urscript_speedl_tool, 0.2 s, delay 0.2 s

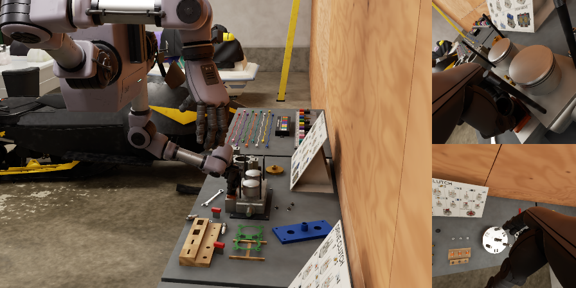R -40 301 975, -36 89 29, 62 46 -64, 96, tips 15 -12 123, 26 105 124, 5 106 125, -16 106 122, -40 102 103. L 46 858 1870, -9 99 6, -41 2 -91, 26, tips 15 -27 124, 22 -68 125, 5 -68 125, -12 -43 55, -28 -40 50. Base. Camera 1753, -1 33 94, 100 2 0

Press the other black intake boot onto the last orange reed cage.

speedl(in_tool([0.000, 0.000, 0.000, 0.00, 0.00, 0.00]), a=5) # right
rq_move(0) # right
set_thumb([0.000, 0.000, 0.000]) # right
set_index([0.000, 0.000, 0.000]) # right
set_middle([0.000, 0.000, 0.000]) # right
set_ring([0.000, 0.000, 0.000]) # right
set_little([0.000, 0.000, 0.000]) # right
speedl(in_tool([0.015, 0.008, 0.003, 0.00, 0.00, 0.00]), a=5) # left
rq_move(227) # left
set_thumb([0.000, 0.000, 0.000]) # left
set_index([0.000, 0.000, 0.000]) # left
set_middle([0.000, 0.000, 0.000]) # left
set_ring([0.000, 0.000, 0.000]) # left
set_little([0.000, 0.000, 0.000]) # left
set_base([0.000, 0.000, 0.00])
